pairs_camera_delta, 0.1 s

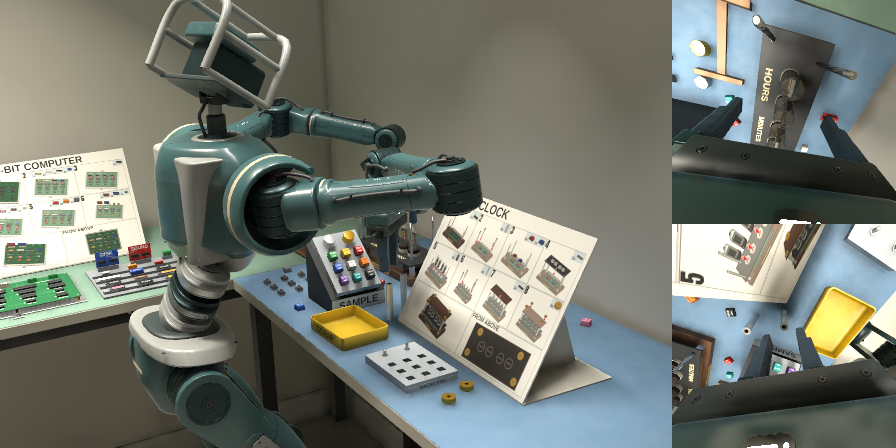R 109 80 1775, 5 96 29, -43 28 -86, 34. L 138 -4 2106, 4 96 28, 88 -17 44, 110. Base. Camera 1512, -5 -96 -28

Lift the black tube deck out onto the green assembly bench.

R: position x=+0 y=+0 z=+0 | L: position x=+4 y=+31 z=+4 rotation rx=+0.0 ry=+0.0 rz=-0.1 | base forward=+0 left=+0 turn_left=+0.0
